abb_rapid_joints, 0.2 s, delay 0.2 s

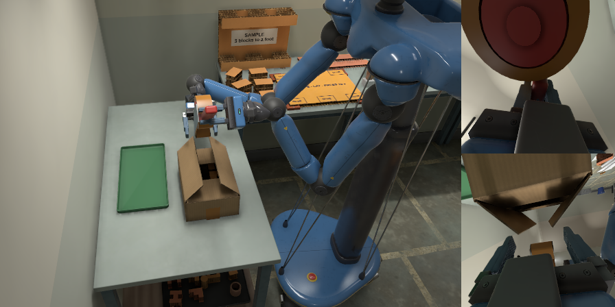R joints 4 29 84 73 -105 109, 580 -41 189, -6 93 -35, -100 -7 0, 94. L joints -25 10 138 -36 -63 -117, 575 116 376, 99 12 0, -8 70 -71, 26. Torso joints 634. Base. Camera 595 1050 1048, -9 -75 -66, -100 9 3
T_ROB_R: MoveAbsJ [3.8,28.9,84.0,73.4,-104.6,109.5], vmax, fine, tool0;
T_ROB_R: g_MoveTo 93.8;
T_ROB_L: MoveAbsJ [-24.8,9.9,137.6,-36.2,-62.5,-116.6], vmax, fine, tool0;
T_ROB_L: g_MoveTo 26.2;
Set_torso [634.4];
Set_base [0.0,0.0,0.0];

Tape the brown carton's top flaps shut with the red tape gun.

T_ROB_R: MoveAbsJ [5.5,26.7,69.5,82.8,-99.8,94.9], vmax, fine, tool0;
T_ROB_R: g_MoveTo 94.0;
T_ROB_L: MoveAbsJ [-24.8,10.0,137.4,-36.2,-62.4,-116.1], vmax, fine, tool0;
T_ROB_L: g_MoveTo 0.0;
Set_base [0.0,-0.1,0.0];
